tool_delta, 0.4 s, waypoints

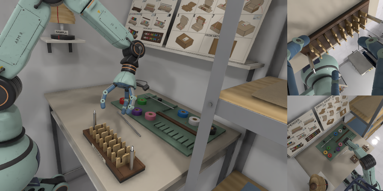R -73 314 616, -16 84 -53, -24 -55 -80, 104, tips 0 -63 147, 50 29 147, -51 30 147. Base. Camera 450, 3 37 93, 100 -8 0

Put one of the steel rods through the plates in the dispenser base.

R499467497515531445470t500512500i484491495m515491497 B500500500
